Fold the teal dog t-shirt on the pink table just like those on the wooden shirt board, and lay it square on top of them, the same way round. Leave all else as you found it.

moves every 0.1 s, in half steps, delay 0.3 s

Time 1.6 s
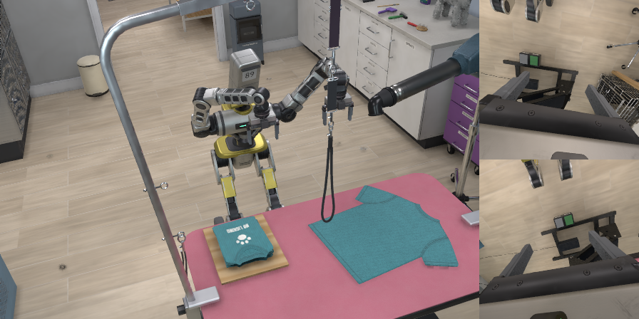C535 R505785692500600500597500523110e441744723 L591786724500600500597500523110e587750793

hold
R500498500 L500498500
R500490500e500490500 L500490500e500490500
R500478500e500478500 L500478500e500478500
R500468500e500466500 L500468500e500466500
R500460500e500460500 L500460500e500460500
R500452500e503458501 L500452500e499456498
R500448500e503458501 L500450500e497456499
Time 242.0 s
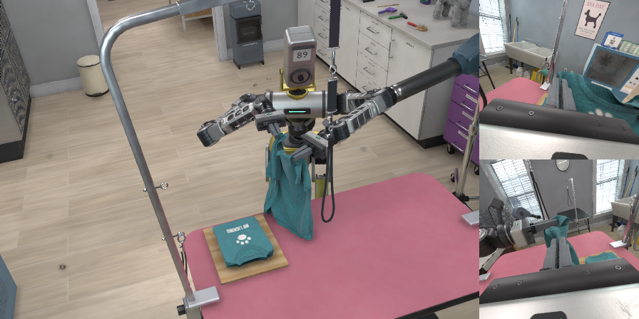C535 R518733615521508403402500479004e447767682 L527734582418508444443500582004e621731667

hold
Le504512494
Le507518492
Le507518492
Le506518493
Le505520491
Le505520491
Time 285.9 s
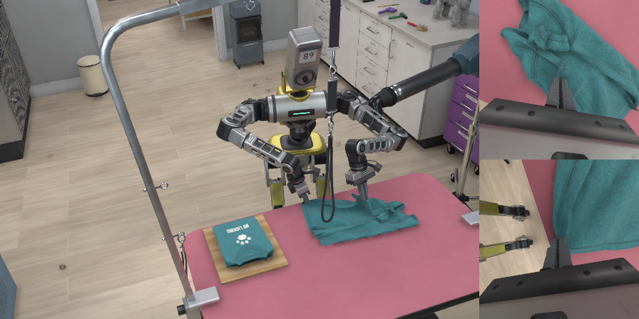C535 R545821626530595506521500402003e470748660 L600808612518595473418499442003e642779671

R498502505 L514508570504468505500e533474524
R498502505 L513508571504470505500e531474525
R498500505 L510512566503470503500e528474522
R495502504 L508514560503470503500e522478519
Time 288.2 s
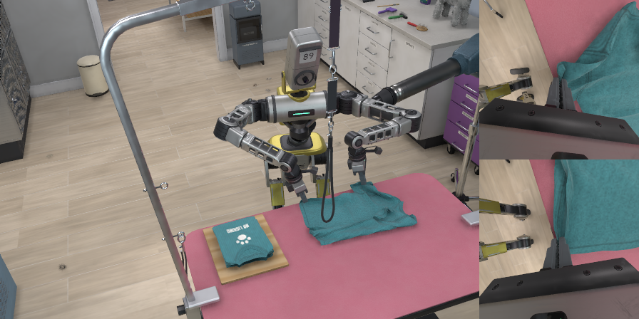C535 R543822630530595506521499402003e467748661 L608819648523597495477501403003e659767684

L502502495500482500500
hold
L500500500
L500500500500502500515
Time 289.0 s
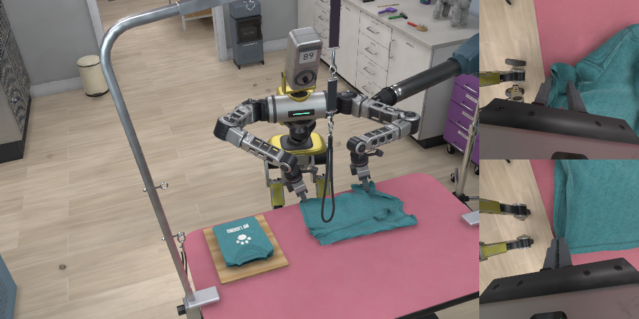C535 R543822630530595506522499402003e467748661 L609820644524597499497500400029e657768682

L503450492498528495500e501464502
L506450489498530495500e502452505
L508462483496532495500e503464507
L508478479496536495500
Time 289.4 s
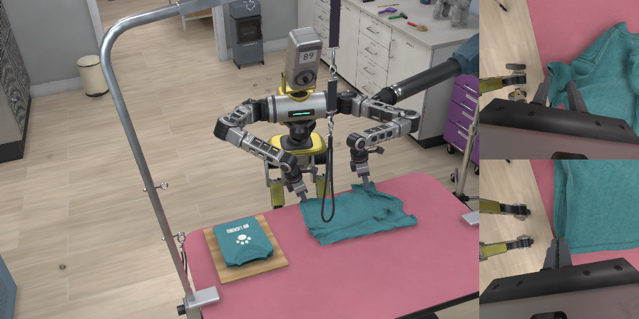C535 R543822630530595506521499402003e467748661 L609815643525597496486499401033e658766682

L511486471498538495500
L512488464498538495500
L515490456498538495500
L518490448496538495500
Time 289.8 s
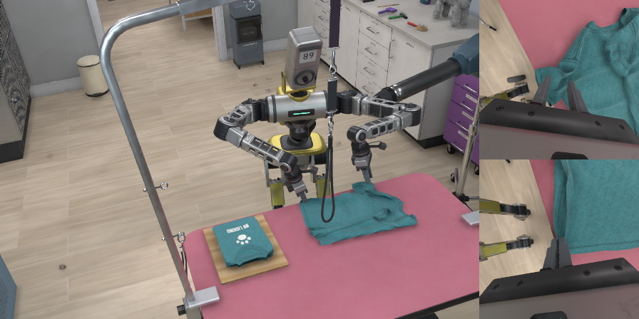C535 R543822630530595506521499402003e467748661 L611808640527595486462498408033e658759683

L521492440495538494500
L520492434495538494500
L521496426498538495500
L523496419496538495500
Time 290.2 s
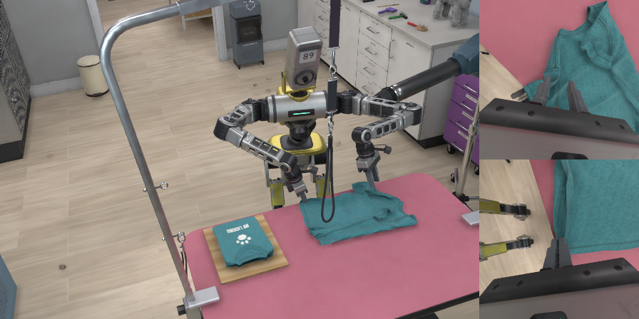C535 R543822630530595506521499402003e467748661 L614806629525594477438498422033e659759684

L526496413496538495500
L525498416496536495500
L517500446496524495500
hold
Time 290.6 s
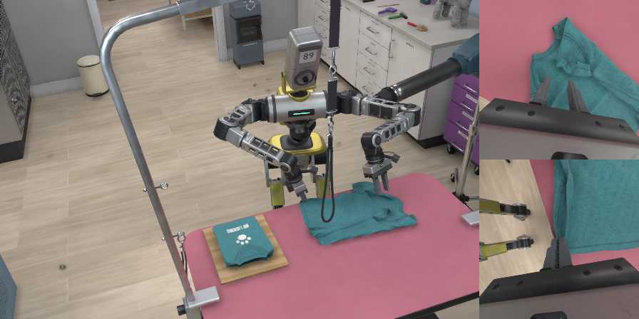C535 R543822630530595506521499402003e467747661 L619805613521592468419499442033e658759683

hold
L498500501
hold
hold
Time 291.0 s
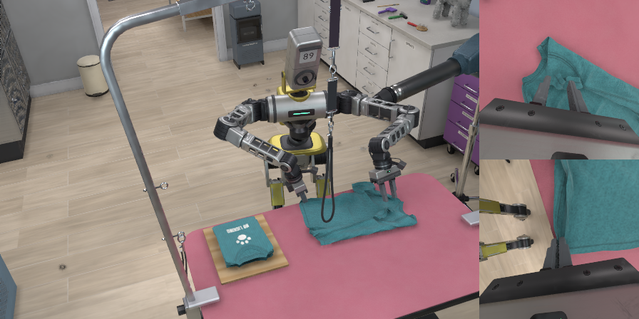C535 R543821630530595506522499402003e467747661 L622805604519591464411500454033e656760681

L499522489501502502507
L500544480501506502513
R500502500 L502550479502508499500
L502542486499506498500
L501538493500504500500
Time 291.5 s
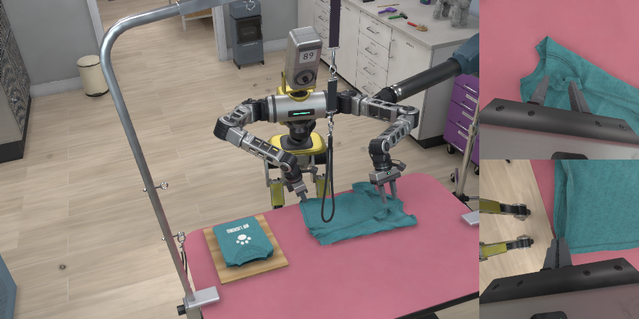C535 R543821630530595506521499402003e467747661 L622808603518591464411500455046e655761681

L499534498
L500526500500500500500
L500518500
L500510500
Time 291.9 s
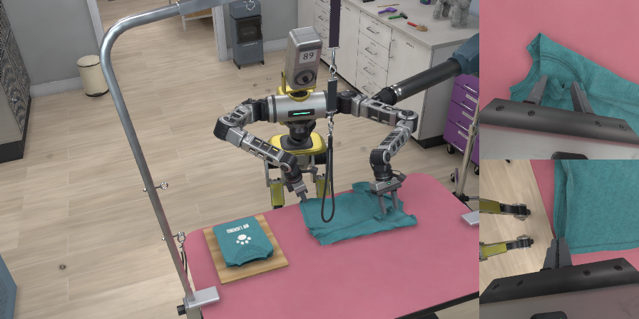C535 R543822630530595506522499402003e467748661 L622817600517592463409500459046e654765679

hold
hold
L500500500500500500490
hold
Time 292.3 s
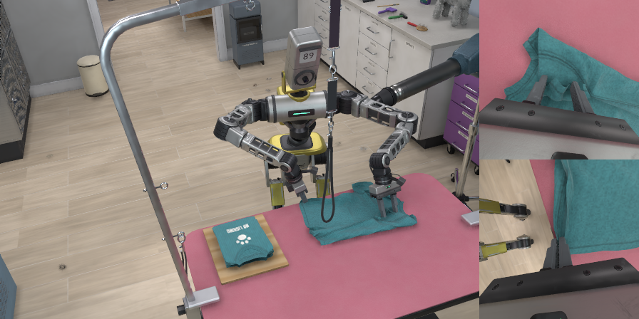C535 R543822630530595506521499402003e467748661 L622820600517591463409500459046e654767679

L500500500500500500497
hold
L500500500500500500490
hold
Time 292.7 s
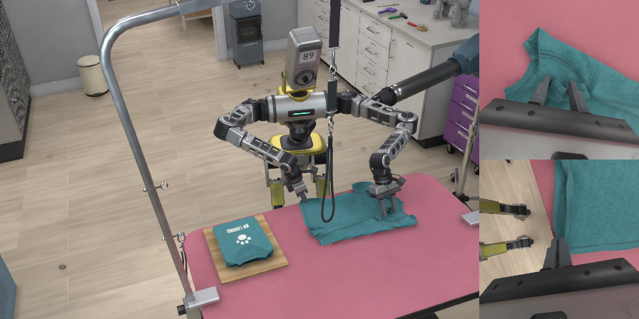C535 R543822630530595506521499402003e467748661 L622820600517591463409500459033e654767679

hold
hold
L500500500500500500490
hold
L500500500500500500497
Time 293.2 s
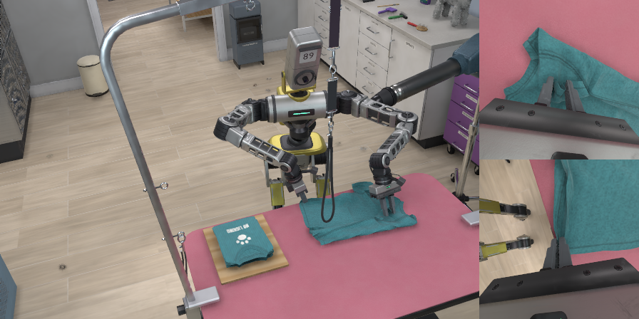C535 R543822630530595506521499402003e467748661 L622820600517591463409500459023e654767679

hold
L500500500500500500495
L500500500500500500495
hold
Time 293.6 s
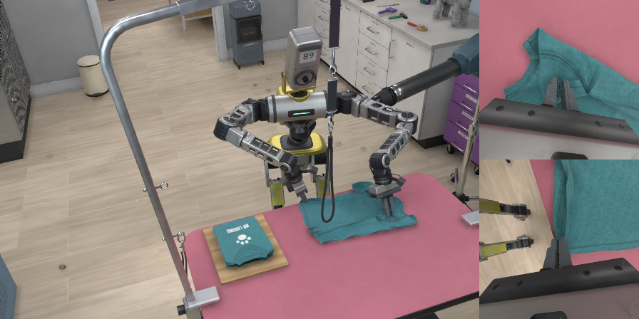C535 R543822630530595506521499402003e467748661 L622820600517591463409500459010e654767679

hold
hold
L500500500500500500490
hold
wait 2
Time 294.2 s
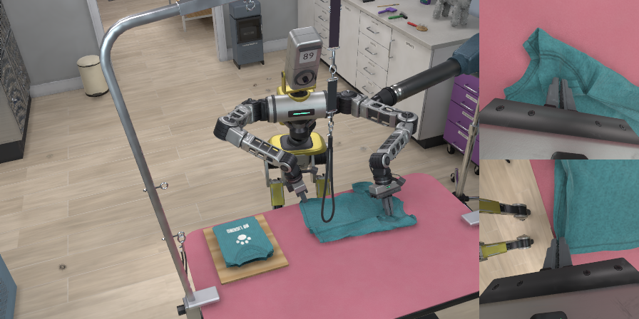C535 R543822630530595506521499402003e467748661 L622820600517591463409500459004e654767679

hold
L501498502
L498488505
L494478511
L491472519
L491472524
L491482524
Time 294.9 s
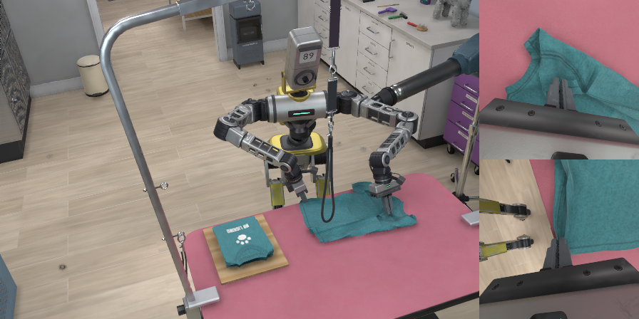C535 R543822630530595506521499402003e467748661 L622818601517591463409500459004e655766679

L490496522
L488506523
L487512526
L487518526
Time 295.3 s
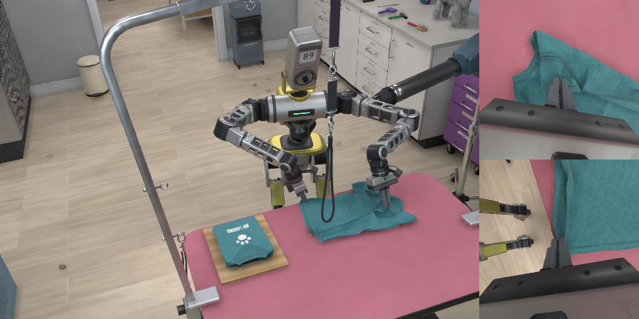C535 R543822630530595506521499402003e467748661 L620814606517591463409500459004e656764681

L488522523
L491516515
L496506506
hold
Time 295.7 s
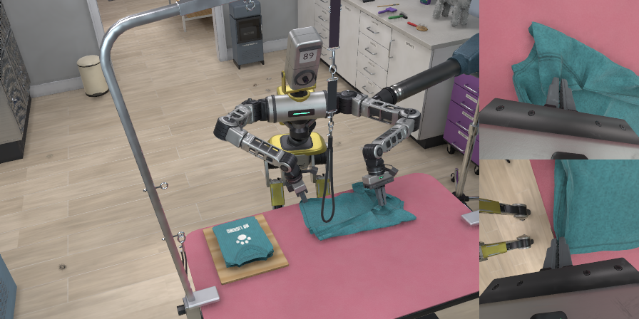C535 R543822630530595506521499402003e467748661 L617817611517591463409500459004e658765683

hold
L505478487497500499500
L509456472494500496500
L510452465491500495500
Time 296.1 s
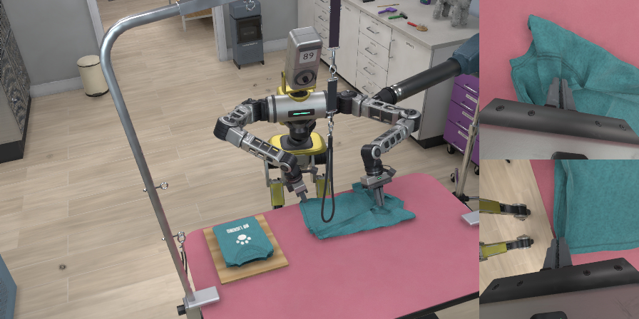C535 R543822630530595506521499402003e467748661 L617818612517591463409500459004e658766683

L512464464491500495500
L513478461489500496500
L515490460489500496500
L514496458491500495500e489494490
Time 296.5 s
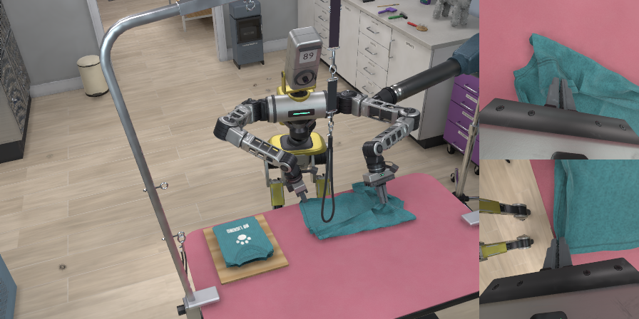C535 R543822630530595506521499402003e467748661 L618811606519589459409500458004e657764682

L515498456492500497500
L514496454492500497500
L515498456491500495500
L509500472
